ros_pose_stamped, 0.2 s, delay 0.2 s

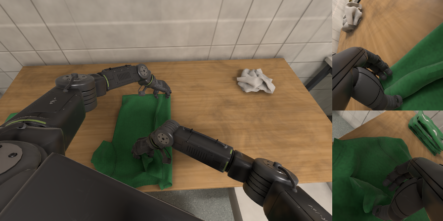R 293 193 832, 0 0 -100, -40 92 0, 36, tips 12 15 105, 18 63 105, 3 63 105, -11 64 102, -23 66 92. L 610 249 829, 9 4 -100, -46 89 -1, 36, tips 12 -15 104, 18 -64 105, 3 -64 105, -11 -64 102, -23 -66 92. Base. Head 22 55. Camera 121 29 1475, 53 21 -82, 37 -93 0
right_pose: {position: {x: 0.2927, y: 0.1931, z: 0.8323}, orientation: {x: 0.203, y: -0.979, z: 0.002, w: 0.002}}
right_gripper: {position: 0.0356}
right_thumb: {thumb_x: 0.0124, thumb_y: 0.0153, thumb_z: 0.1047}
right_index: {index_x: 0.0179, index_y: 0.0635, index_z: 0.1053}
right_middle: {middle_x: 0.0031, middle_y: 0.0635, middle_z: 0.1054}
right_ring: {ring_x: -0.0110, ring_y: 0.0643, ring_z: 0.1022}
right_little: {little_x: -0.0233, little_y: 0.0659, little_z: 0.0921}
left_pose: {position: {x: 0.6103, y: 0.2493, z: 0.8289}, orientation: {x: -0.235, y: 0.971, z: 0.009, w: 0.049}}
left_gripper: {position: 0.0361}
left_thumb: {thumb_x: 0.0121, thumb_y: -0.0151, thumb_z: 0.1044}
left_index: {index_x: 0.0176, index_y: -0.0638, index_z: 0.1052}
left_middle: {middle_x: 0.0034, middle_y: -0.0638, middle_z: 0.1052}
left_ring: {ring_x: -0.0107, ring_y: -0.0644, ring_z: 0.1023}
left_little: {little_x: -0.0231, little_y: -0.0658, little_z: 0.0920}
base: {forward: 0.0000, left: 0.0000, turn_left: 0.000}
head: {pan: 0.382, tilt: 0.960}

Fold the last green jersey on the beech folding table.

right_pose: {position: {x: 0.2820, y: 0.2144, z: 0.8315}, orientation: {x: 0.203, y: -0.979, z: 0.002, w: 0.002}}
right_gripper: {position: 0.0359}
right_thumb: {thumb_x: 0.0126, thumb_y: 0.0150, thumb_z: 0.1047}
right_middle: {middle_x: 0.0031, middle_y: 0.0635, middle_z: 0.1053}
right_ring: {ring_x: -0.0110, ring_y: 0.0644, ring_z: 0.1021}
right_little: {little_x: -0.0232, little_y: 0.0659, little_z: 0.0921}
left_pose: {position: {x: 0.6036, y: 0.2639, z: 0.8285}, orientation: {x: -0.235, y: 0.971, z: 0.011, w: 0.050}}
left_gripper: {position: 0.0364}
left_thumb: {thumb_x: 0.0122, thumb_y: -0.0149, thumb_z: 0.1044}
left_index: {index_x: 0.0176, index_y: -0.0639, index_z: 0.1051}
left_middle: {middle_x: 0.0034, middle_y: -0.0639, middle_z: 0.1052}
left_little: {little_x: -0.0231, little_y: -0.0660, little_z: 0.0920}
